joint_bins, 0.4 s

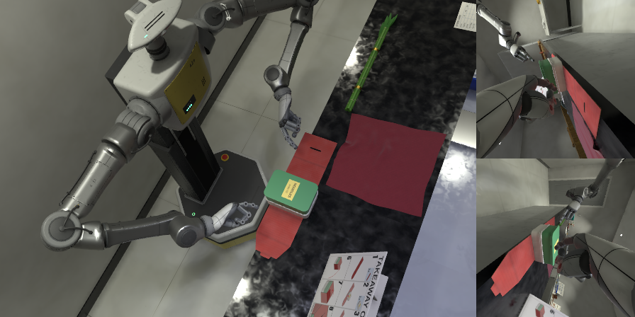R joints -7 101 -27 137 36 5 -31, 497 -326 135, 81 11 -58, -13 99 2, 0, tips 27 85 102, 31 118 131, 5 44 71, -11 41 63. L joints 53 64 -98 132 -45 -42 35, 507 88 79, 92 -10 -39, 10 99 -3, 0, tips 27 -85 102, 31 -119 131, 5 -44 70, -11 -40 64. Torso joints 905. Base. Camera 846 -624 1451, -34 33 -88, 88 45 -17

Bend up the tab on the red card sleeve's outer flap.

41 95 193 105 80 164 116 0 128 128 128 128 128 128 128 128 128 128 128 128 172 122 122 126 173 162 131 0 128 128 128 128 128 128 128 128 128 128 128 128 126 128 128 128
